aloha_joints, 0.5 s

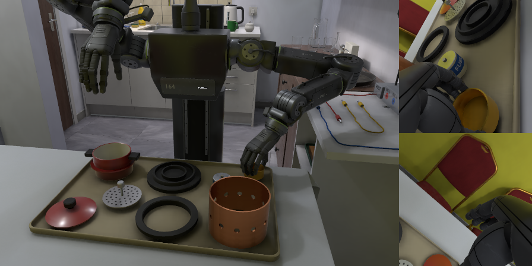R joints 137 26 -117 92 -81 67 -118, 563 -80 324, 0 0 -100, 100 0 0, 81, tips 13 -10 103, 18 89 104, 3 90 105, -11 90 102, -24 88 86. L joints 26 85 -41 132 79 -45 -5, 385 245 40, 0 0 -100, -64 77 0, 52, tips 13 -9 104, 18 -74 105, 3 -73 105, -10 -67 102, -23 -69 92. Torso joints 598. Base. Camera 1182 211 503, -90 -14 -41, -16 99 0
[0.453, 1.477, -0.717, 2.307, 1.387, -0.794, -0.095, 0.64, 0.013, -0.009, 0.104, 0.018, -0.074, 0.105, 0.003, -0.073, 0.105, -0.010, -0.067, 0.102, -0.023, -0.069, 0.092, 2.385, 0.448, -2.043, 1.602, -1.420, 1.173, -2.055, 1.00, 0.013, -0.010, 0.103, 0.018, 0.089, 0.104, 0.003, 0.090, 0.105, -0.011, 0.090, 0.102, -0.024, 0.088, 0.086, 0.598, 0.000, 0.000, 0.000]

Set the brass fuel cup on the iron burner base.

[0.718, 1.150, -0.695, 2.373, 1.281, -1.207, 0.186, 0.46, 0.014, -0.024, 0.102, 0.017, -0.063, 0.105, 0.003, -0.067, 0.104, -0.010, -0.067, 0.102, -0.023, -0.069, 0.092, 2.386, 0.447, -2.042, 1.599, -1.418, 1.174, -2.058, 1.00, 0.013, -0.010, 0.103, 0.018, 0.089, 0.104, 0.003, 0.090, 0.105, -0.011, 0.090, 0.102, -0.024, 0.088, 0.086, 0.597, 0.000, 0.000, 0.000]
